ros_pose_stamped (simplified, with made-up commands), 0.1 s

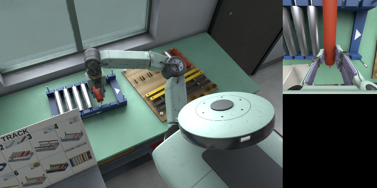R 688 113 100, -1 0 -100, -25 -97 0, 31. Base. Camera 34 403 1083, 44 -39 -81, -60 -79 5
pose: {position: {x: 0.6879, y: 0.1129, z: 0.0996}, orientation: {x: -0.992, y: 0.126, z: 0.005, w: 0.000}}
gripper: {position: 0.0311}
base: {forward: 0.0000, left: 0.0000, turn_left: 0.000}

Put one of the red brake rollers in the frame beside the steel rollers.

pose: {position: {x: 0.6910, y: 0.1205, z: 0.0786}, orientation: {x: -0.992, y: 0.128, z: -0.001, w: 0.003}}
gripper: {position: 0.0223}
base: {forward: -0.0003, left: -0.0002, turn_left: 0.000}
